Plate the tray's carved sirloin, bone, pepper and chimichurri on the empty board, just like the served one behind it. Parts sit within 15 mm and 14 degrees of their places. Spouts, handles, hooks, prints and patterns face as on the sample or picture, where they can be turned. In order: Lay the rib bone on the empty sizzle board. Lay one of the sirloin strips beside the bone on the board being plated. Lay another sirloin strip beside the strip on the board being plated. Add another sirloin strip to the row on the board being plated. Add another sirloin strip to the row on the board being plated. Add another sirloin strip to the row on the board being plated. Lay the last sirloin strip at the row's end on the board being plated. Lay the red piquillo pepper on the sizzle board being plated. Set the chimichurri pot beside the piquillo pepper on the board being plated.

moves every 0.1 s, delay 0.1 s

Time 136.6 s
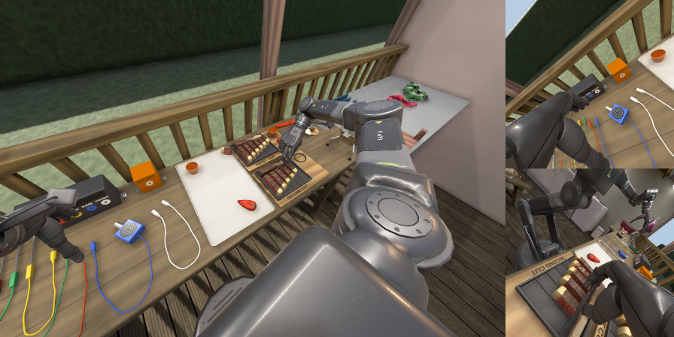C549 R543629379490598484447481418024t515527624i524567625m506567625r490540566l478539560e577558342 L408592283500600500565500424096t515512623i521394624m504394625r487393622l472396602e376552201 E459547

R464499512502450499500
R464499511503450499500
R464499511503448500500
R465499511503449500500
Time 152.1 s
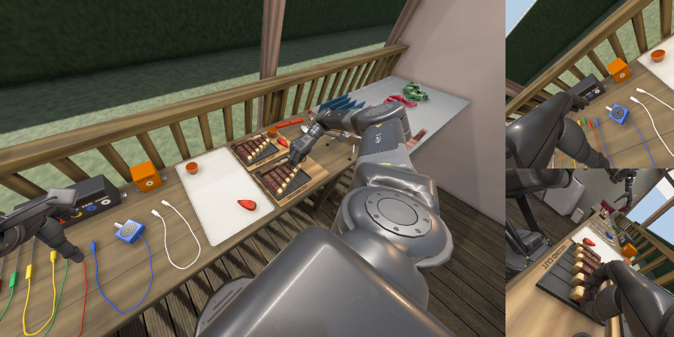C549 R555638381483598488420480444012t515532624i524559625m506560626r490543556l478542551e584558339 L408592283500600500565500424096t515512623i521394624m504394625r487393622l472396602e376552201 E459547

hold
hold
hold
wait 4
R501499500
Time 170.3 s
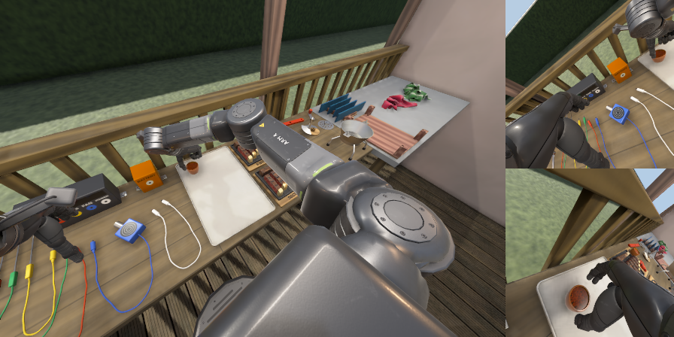C549 R438634375500600499542500591066t515506624i524587625m506587625r490540566l479539560e502560339 L409592283500600500565500424096t515512623i521394624m504394625r487393622l472396602e377551201 E459547

R501499500
hold
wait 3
R503499499
hold
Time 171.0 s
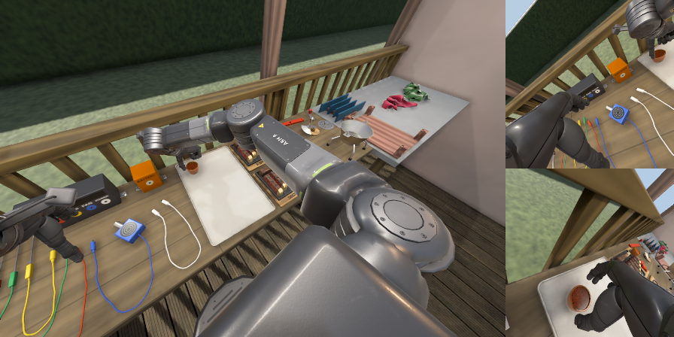C549 R438634375500600500542500591066t515506624i524587625m506587625r490540566l479539560e502560339 L408592283500600500565500424096t515512623i521394624m504394625r487393622l472396602e377551201 E459547

hold
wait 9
R501504500i500501500m500501500
R501509501
R501514501
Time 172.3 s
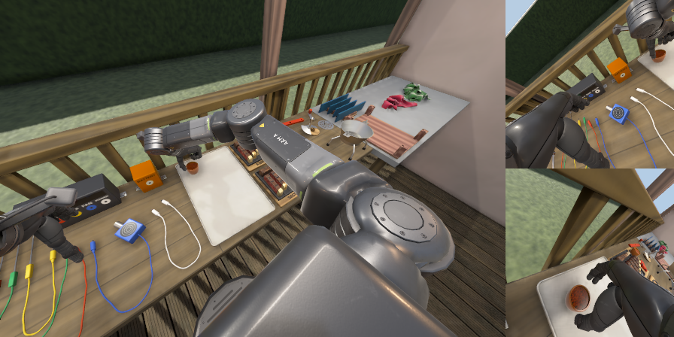C549 R438634375500600500542500591066t515506624i524588625m506587625r490540566l479539560e502560339 L408592283500600500565500424096t515512623i521394624m504394625r487393622l472396602e377551201 E459547

R500516500
R500513500
R501508500
R501503500
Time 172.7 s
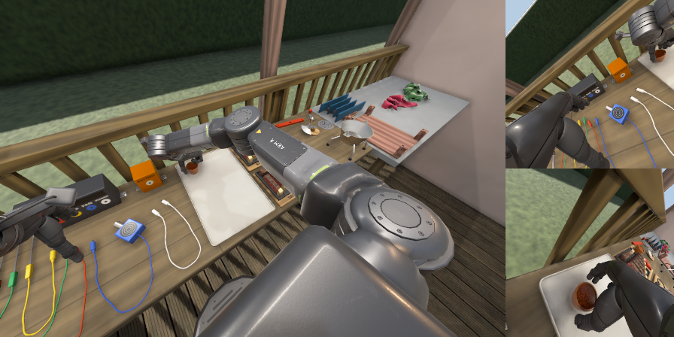C549 R438641375500600500542500591067t515506624i524588625m507588625r490540566l479539560e501564338 L408592283500600500565500424096t515512623i521394624m504394625r487393622l472396602e377551201 E459547

hold
R501499499
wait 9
Rt500502500i500499500m500499500
Rt500507500i500494500m500494500
Rt500511500i500488500m500488500
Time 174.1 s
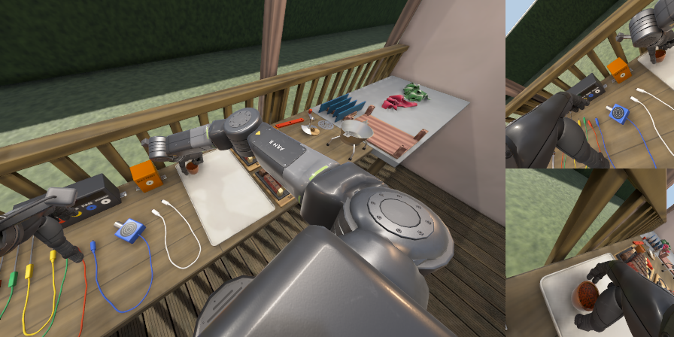C549 R438642375500600500542500591067t515506624i524588625m507588625r490540566l479539560e500565337 L408592283500600500565500424096t515512623i521394624m504394625r487393622l472396602e377551201 E459547

Rt500505500i500498500m500498500l500500499
Rt500509500i500497500m500497500r500500497l500500497
Rt500498500i500497500m500497500r501500500l501500500
Rt500501500i500497500m500497500r500500501
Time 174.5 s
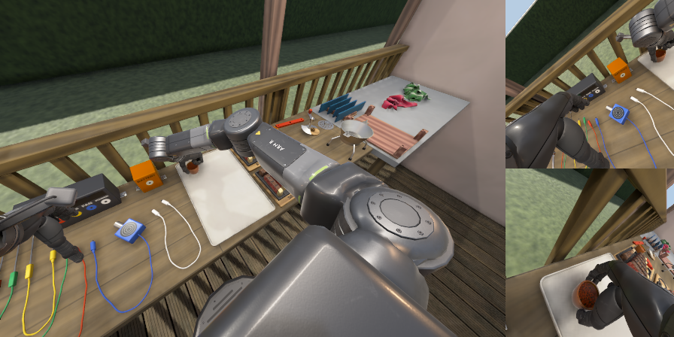C549 R438642375500600500542500591053t515514624i524582625m507582625r490540566l478539559e500565337 L408592283500600500565500424096t515512623i521394624m504394625r487393622l472396602e377551201 E459547

Rt500505499i500496499m500496499r500500499l501500500
Rt501513499i500496500m500497499r500500497l500500497
R501495500t501512499r500500497l500500497
R501488500t501512499i499494500m500494499r500500497l500500497
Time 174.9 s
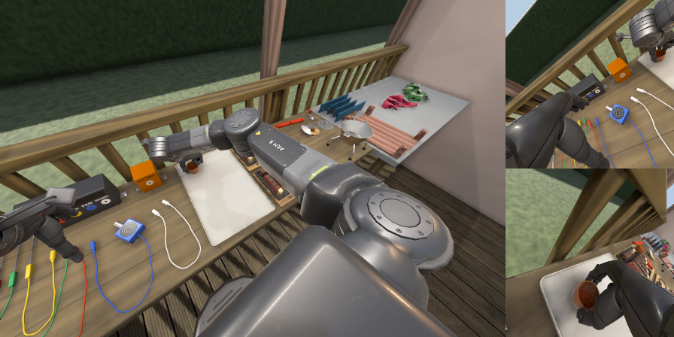C549 R438642375500600500542500591049t515515624i524579625m506579625r490540564l479539558e500565337 L408592283500600500565500424096t515512623i521394624m504394625r487393622l472396602e377551201 E459547

R501475500i499492499m500493499r500500497l501501498
R501461500l501501498
R505461500r500500497l500501498
R509472500500502500500
